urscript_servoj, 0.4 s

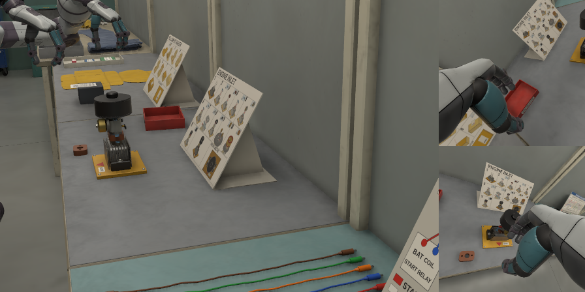R joints 130 42 -72 128 -108 101 -100, 608 -65 334, 0 0 -100, 100 0 0, 50, tips 21 23 153, 34 93 155, 9 94 154. L joints 93 74 -33 127 74 -94 44, 607 359 315, 0 0 -100, -100 0 0, 70, tips 21 -13 153, 34 -103 155, 9 -103 154. Torso joints 384. Base. Camera 1644 -1626 628, -28 91 -31, 96 29 -3
servoj([2.2627, 0.7409, -1.2533, 2.2327, -1.8779, 1.7635, -1.7386]) # right
rq_move(148) # right
set_thumb([0.021, 0.023, 0.153]) # right
set_index([0.034, 0.093, 0.155]) # right
set_middle([0.009, 0.094, 0.154]) # right
servoj([1.6167, 1.2859, -0.5685, 2.2181, 1.2908, -1.6325, 0.7754]) # left
rq_move(105) # left
set_thumb([0.021, -0.013, 0.153]) # left
set_index([0.034, -0.103, 0.155]) # left
set_middle([0.009, -0.103, 0.154]) # left
set_torso([0.384])
set_base([0.000, 0.000, 0.0000])

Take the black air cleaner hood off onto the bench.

servoj([2.2620, 0.7400, -1.2539, 2.2314, -1.8791, 1.7627, -1.7391]) # right
rq_move(147) # right
servoj([1.6168, 1.2847, -0.5696, 2.2161, 1.2898, -1.6332, 0.7740]) # left
rq_move(104) # left
set_thumb([0.022, -0.012, 0.153]) # left
set_base([0.034, -0.069, 0.1020])
